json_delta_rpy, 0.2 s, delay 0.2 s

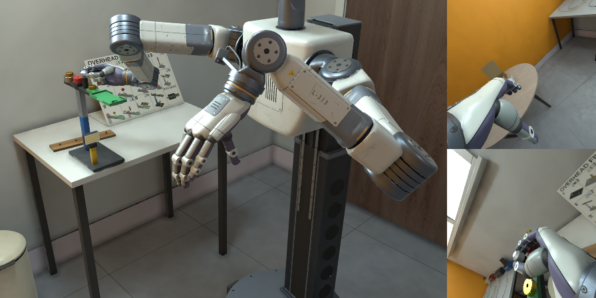R 434 -637 330, 100 -9 0, -9 -100 -3, 19, tips 15 29 124, 24 63 126, 6 63 126, -10 42 56, -22 41 51. L 520 347 433, 0 0 -100, -100 0 0, 96, tips 15 12 123, 21 -106 124, 4 -106 125, -13 -107 122, -28 -104 102. Base. Camera 896 992 841, -48 -76 -45, -84 54 0

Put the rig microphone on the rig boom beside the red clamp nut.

{"right": {"position": {"x": 0.7, "y": -0.7, "z": -5.3}, "grip": 0.03, "thumb": {"thumb_x": 3.0, "thumb_y": 16.1, "thumb_z": -13.0}, "index": {"index_x": -1.5, "index_y": -8.8, "index_z": -4.5}, "middle": {"middle_x": -1.3, "middle_y": -8.7, "middle_z": -5.6}, "ring": {"ring_x": 0.5, "ring_y": 0.9, "ring_z": -0.2}}}
